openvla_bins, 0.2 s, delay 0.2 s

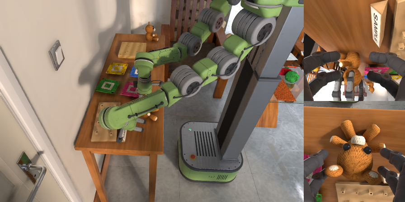R -35 0 1094, -1 66 75, 2 75 -66, 89, tips 19 -52 147, 18 52 147, -18 52 147, -18 -52 147. L -88 103 993, 20 18 96, -95 -22 23, 43, tips 18 30 131, 18 -29 130, -18 -30 130, -18 30 130. Base. Camera 1643, 2 -72 -70

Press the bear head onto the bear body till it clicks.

128 107 109 124 131 133 183 128 128 128 128 128 128 128 128 128 128 128 128 134 123 112 128 128 128 88 128 128 128 128 128 128 128 128 128 128 128 128 128 128 128
